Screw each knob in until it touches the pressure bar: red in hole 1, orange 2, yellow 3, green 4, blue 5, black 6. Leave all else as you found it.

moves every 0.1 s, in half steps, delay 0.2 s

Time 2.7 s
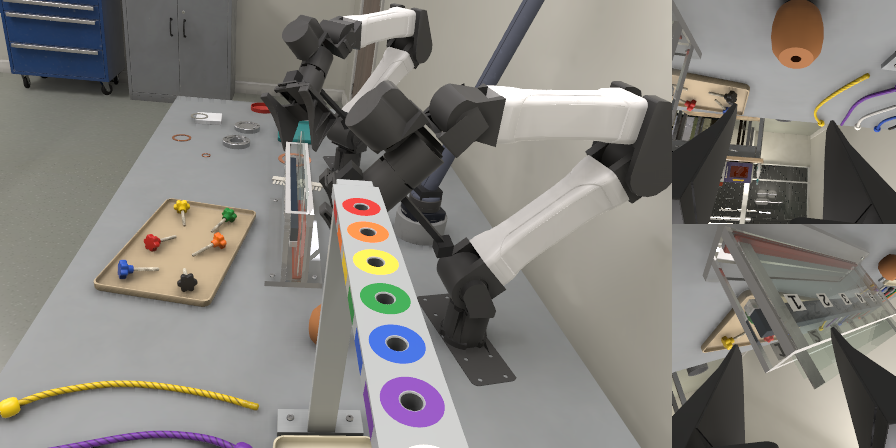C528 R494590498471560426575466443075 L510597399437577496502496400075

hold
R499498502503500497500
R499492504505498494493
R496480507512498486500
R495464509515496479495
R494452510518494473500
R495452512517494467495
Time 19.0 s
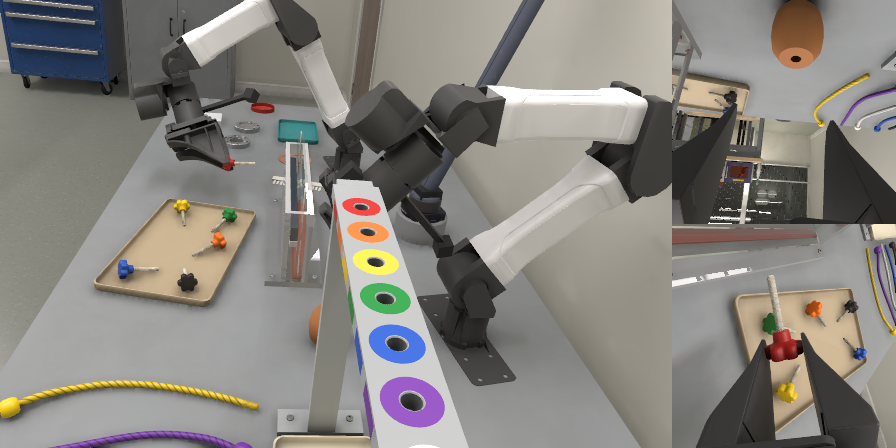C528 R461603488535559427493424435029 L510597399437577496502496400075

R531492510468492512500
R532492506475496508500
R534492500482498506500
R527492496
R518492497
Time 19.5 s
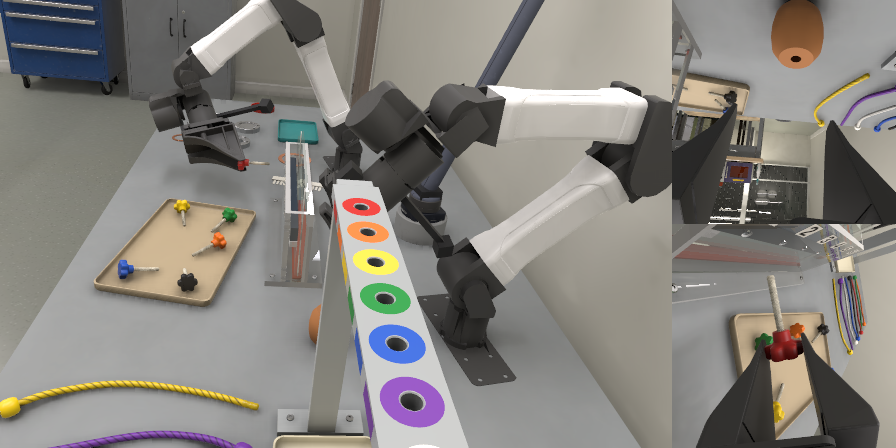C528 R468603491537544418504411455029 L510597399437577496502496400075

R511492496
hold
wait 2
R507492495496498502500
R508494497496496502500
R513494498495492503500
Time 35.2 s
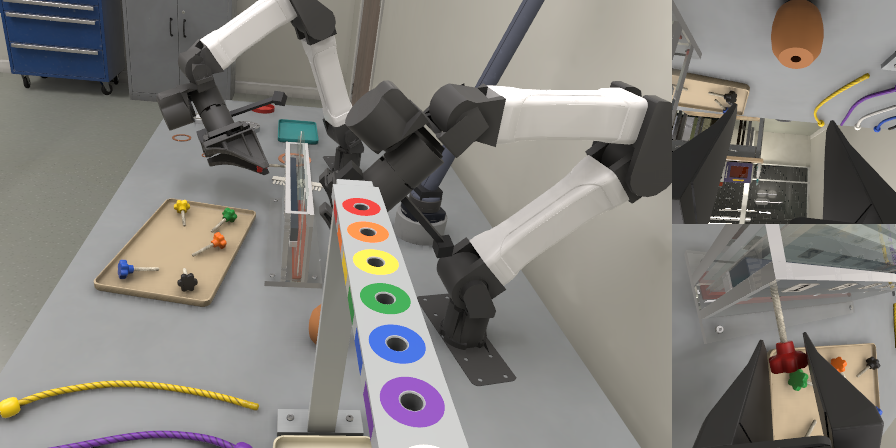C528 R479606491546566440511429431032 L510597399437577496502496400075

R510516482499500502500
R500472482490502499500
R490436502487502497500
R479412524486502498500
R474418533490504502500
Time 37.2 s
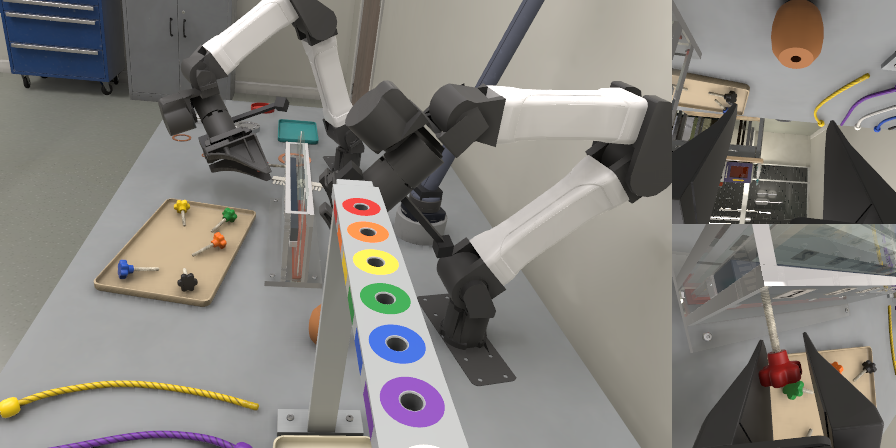C528 R481606488547562437509426434032 L510597399437577496502496400075

hold
hold
hold
R486500501498500509500
R490538512512496510500
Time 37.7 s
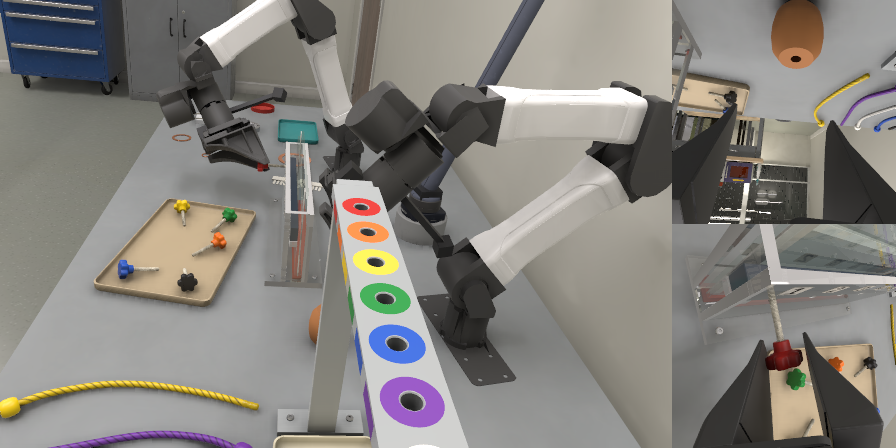C528 R479603492547564439510428431032 L510597399437577496502496400075

R501566496513496509500
R514586475512498508500
R519584469509498505500
R518564476506498502500
R510514479497500500500
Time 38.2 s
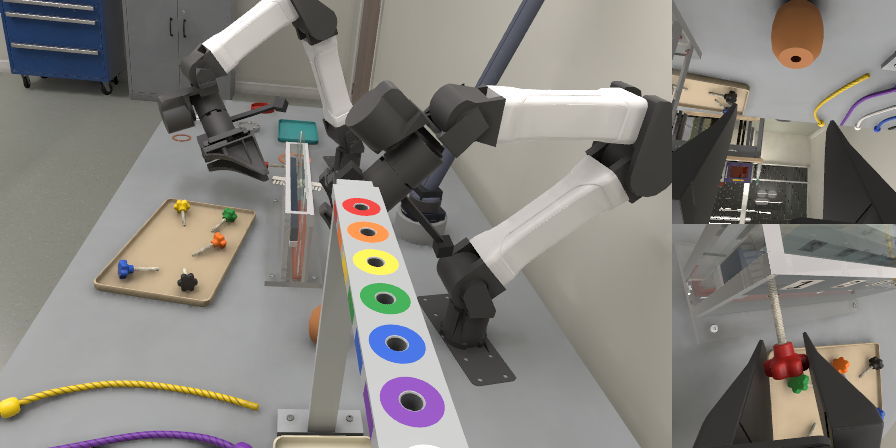C528 R480610488544566440512429431032 L510597399437577496502496400075

R501468483487502500500
R492432503484502497500
R482412527486502498500
R477416533490504499500
R476432525495504503500
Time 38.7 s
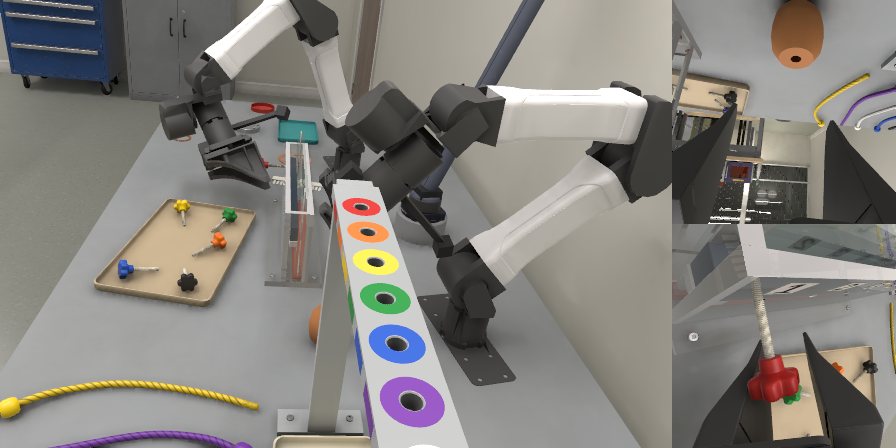C528 R481608485545562436511425434032 L510597399437577496502496400075

R482482524503500508500
R488528527512498510500
R503560503515496510500
R515584479
R521582473510498506500
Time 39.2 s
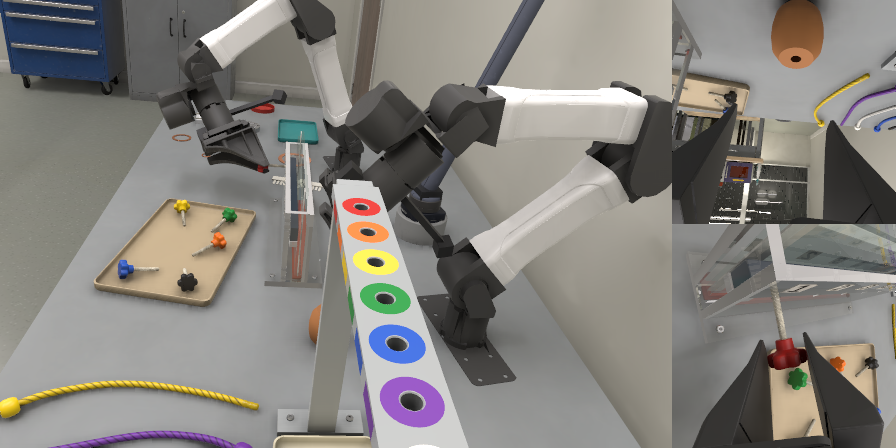C528 R479605492547565440511428431032 L510597399437577496502496400075

R517564480507498504500
R510516479499498502500
R501472480492500501500
R489436501487502497500
R476414525487502500500
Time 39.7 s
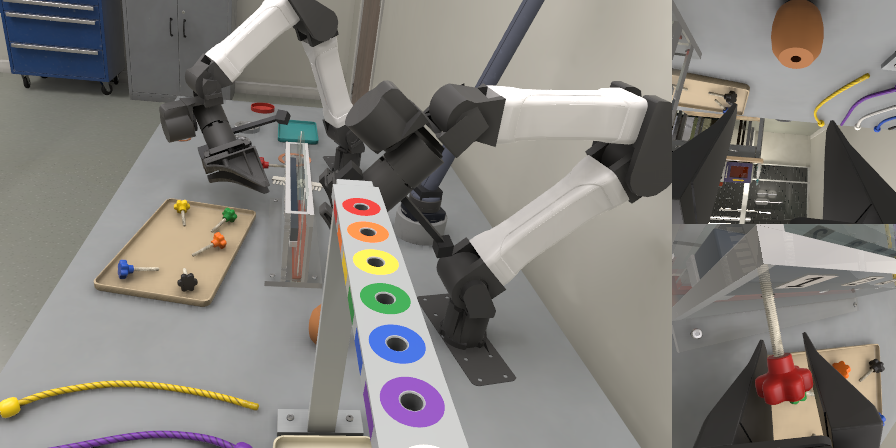C528 R481612484544564437512427433032 L510597399437577496502496400075

R474418530
R475434523492504503500
R481484523503502508500
R489530525515498510500
R504562501515496510500
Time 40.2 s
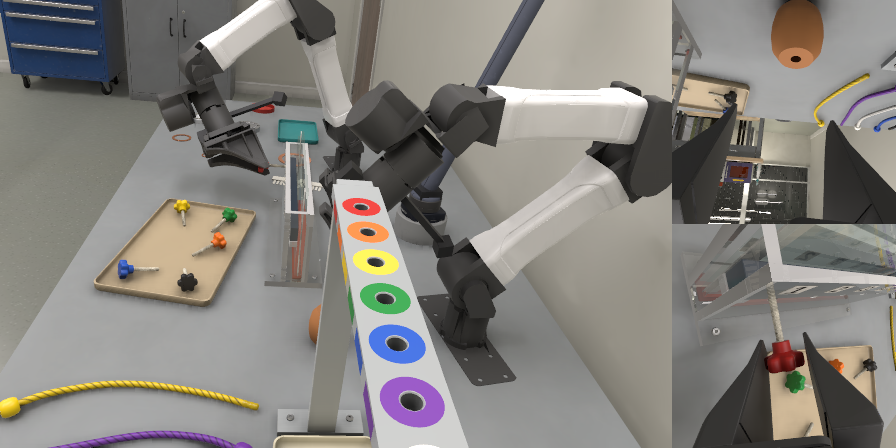C528 R479604491547563439510427432032 L510597399437577496502496400075

R517586480
R522582474512498508500
R517560480509498505500
R508516481500498503500
R497466479490502502500
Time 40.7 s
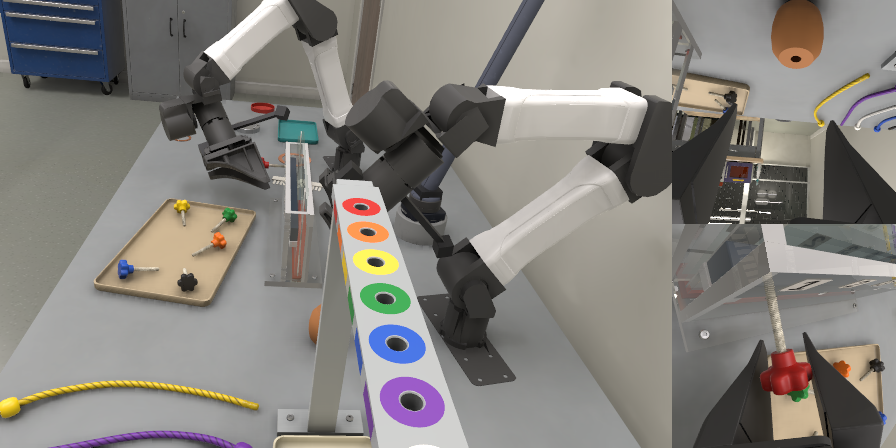C528 R481611486545565438511427432032 L510597399437577496502496400075

R484430500486504498500
R474408525484504500500
R471412533489504501500
R474434525493502505500
R483478523505500507500
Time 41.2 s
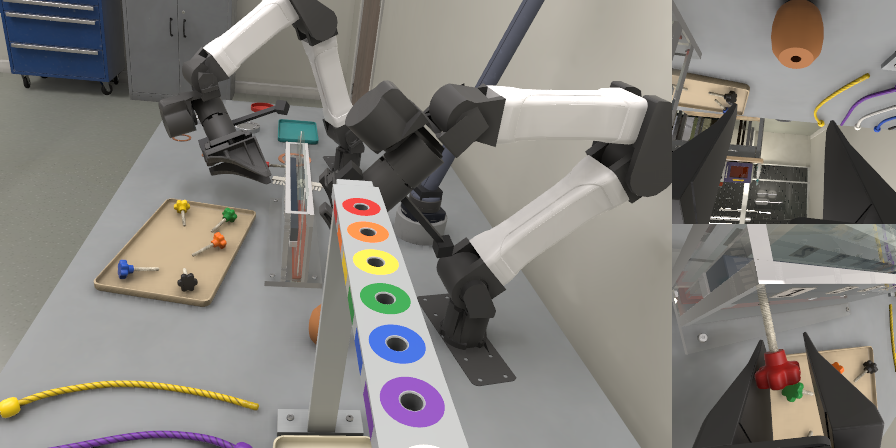C528 R481607487546562437509426434032 L510597399437577496502496400075

R493524520513498509500
R505558497513496509500
R515584476
R520578470509498505500
R522560477507498501500
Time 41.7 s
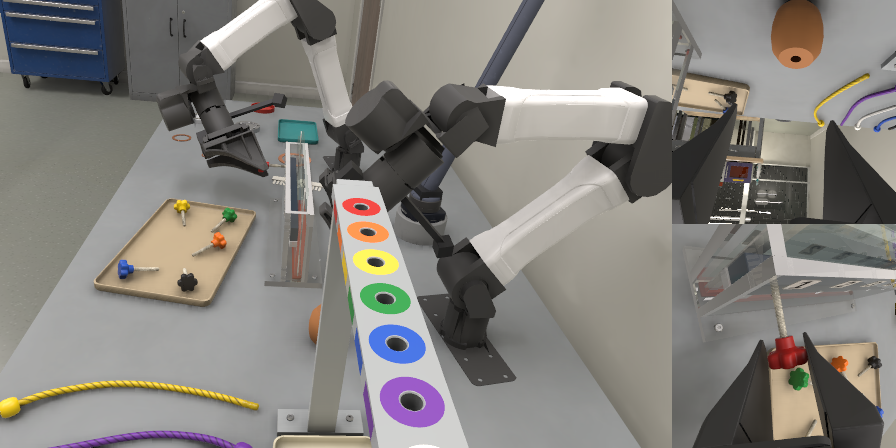C528 R480607490546566440512429431032 L510597399437577496502496400075

R511512478497500500500
R500464479487502500500
R487426502484504497500
R478406529486502498500
R473408538490504499500
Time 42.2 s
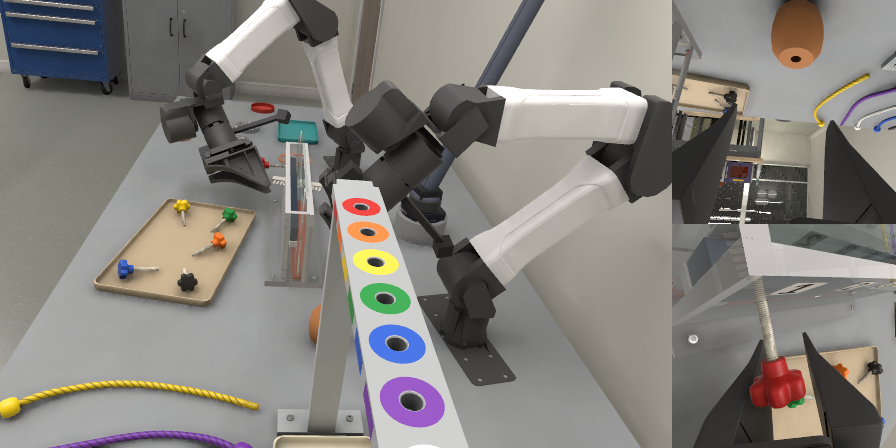C528 R481610483545563436510425434032 L510597399437577496502496400075

R474420528492508501500
R482434511492508501500
R490442499
hold
hold
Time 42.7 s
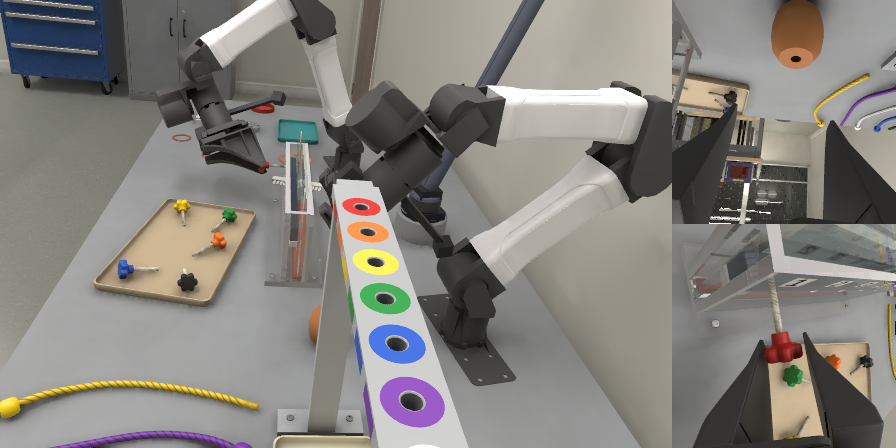C528 R478604491545564438513427433032 L510597400437577496502496400075

R502492507502502501500
R507532519515498505500
R519564503516498503500
R528588482
R529588475
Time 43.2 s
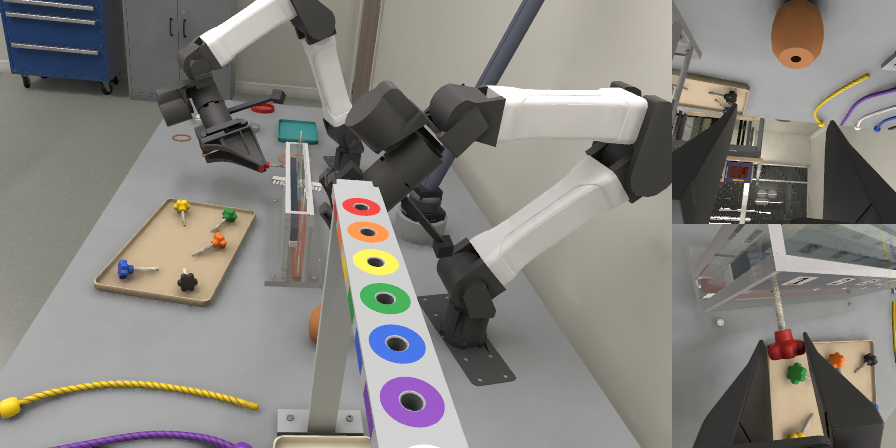C528 R478605492545566440511429431032 L510597399437577496502496400075

R522568477509494508500
R508522478500496506500
R495474478490500502500
R483438501487504500500
R473416522487504500500
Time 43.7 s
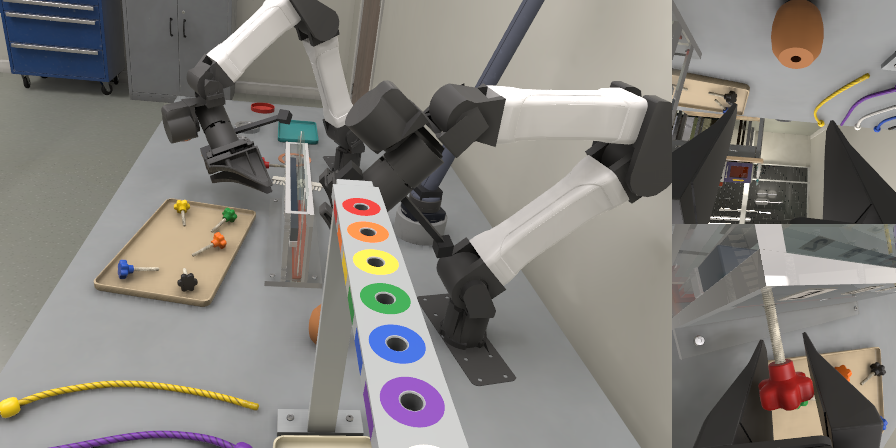C528 R482611484545564437511426433032 L510597399437577496502496400075

R473416532
R475424526492506501500
R484436510492506501500
R491446498
hold
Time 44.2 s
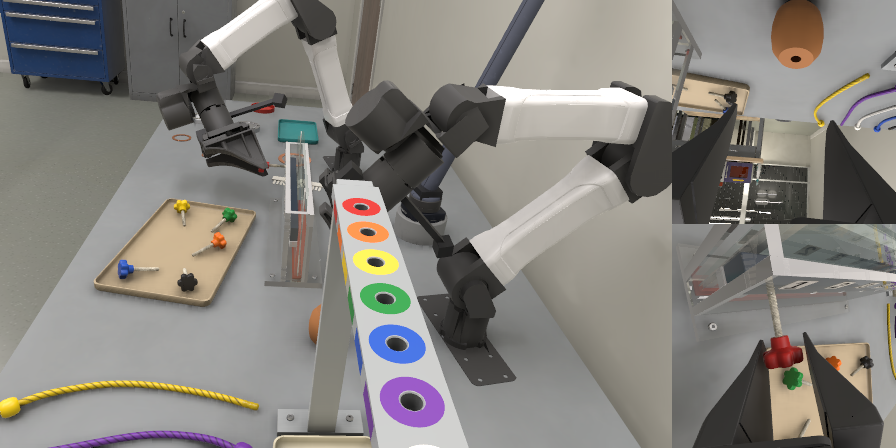C528 R478604491545564438512426433032 L510597399437577496502496400075

hold
R493456496490504499503
R488458505492504501506
R479460516496500505500
R472470518502496510500
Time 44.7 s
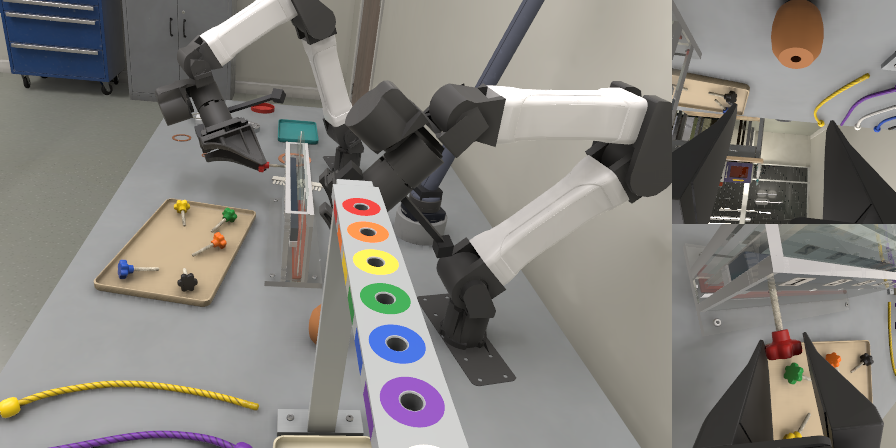C528 R477603492545565438512427432038 L510597399437577496502496400075

R461476503509492518500
R450484481513490524500
R446498462519488527500
R456510447523486525500
R469522432526484522500
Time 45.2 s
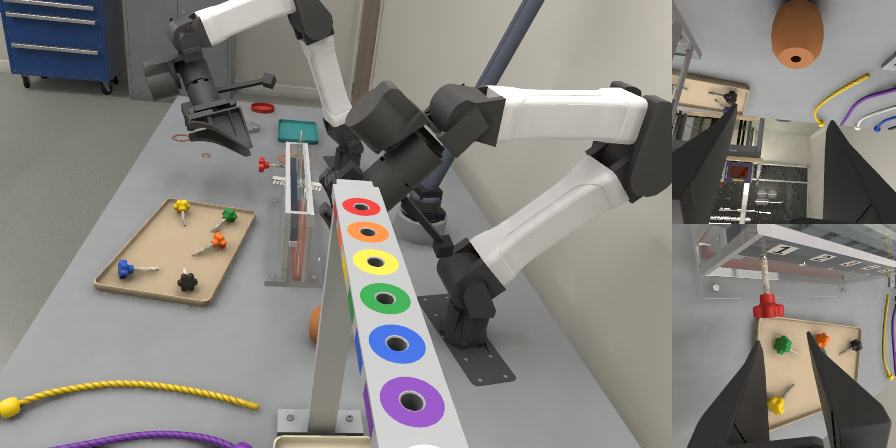C528 R469597492538573443525433430038 L510597399437577496502496400075

R477530420524482521503
R482536411525482524500
R490540407523484525500
R499542402522484527500
R508542399519486527500
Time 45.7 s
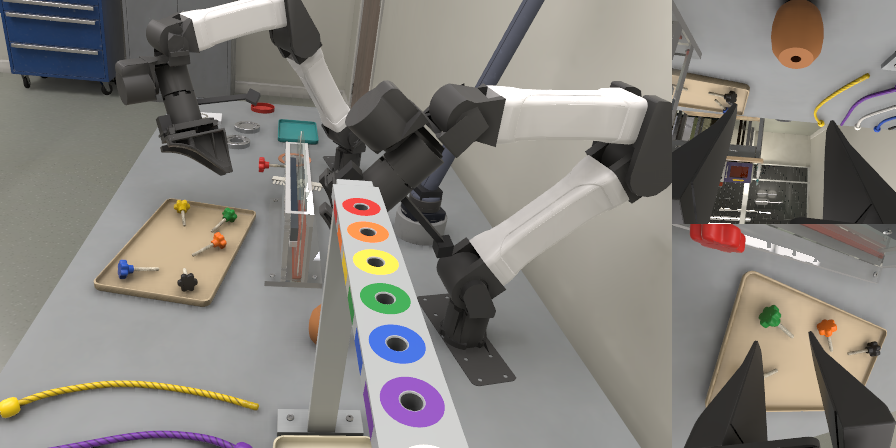C528 R461603474528588462546453425041 L510597399437577496502496400075

R516542398518488528500
R519542403514490527500
R521534423510492522500
R516526448508494515500
R510516469
